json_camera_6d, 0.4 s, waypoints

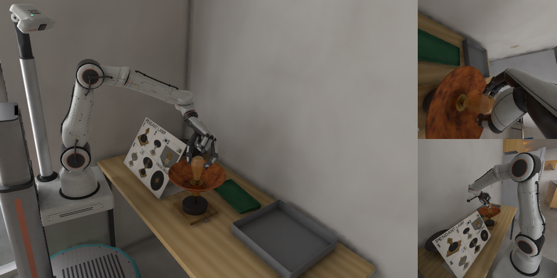R -47 102 1317, -25 95 -16, 94 21 -27, 53, tips 21 29 176, 34 103 178, 9 104 178, -14 60 80, -31 59 72. Camera 905, 8 -91 -42
{"arm": {"position": [-0.047, 0.102, 1.317], "rotation": [0.224, 0.218, 0.950, 0.941, 0.205, -0.269], "gripper": 0.053, "thumb": [0.021, 0.029, 0.176], "index": [0.034, 0.103, 0.178], "middle": [0.009, 0.104, 0.178], "ring": [-0.014, 0.060, 0.080], "little": [-0.031, 0.059, 0.072]}}

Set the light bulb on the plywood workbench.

{"arm": {"position": [-0.050, 0.101, 1.317], "rotation": [-0.135, 0.170, 0.976, 0.991, 0.024, 0.133], "gripper": 0.038, "thumb": [0.022, 0.048, 0.173], "index": [0.033, 0.093, 0.176], "middle": [0.009, 0.095, 0.175], "ring": [-0.014, 0.061, 0.080], "little": [-0.030, 0.059, 0.072]}}
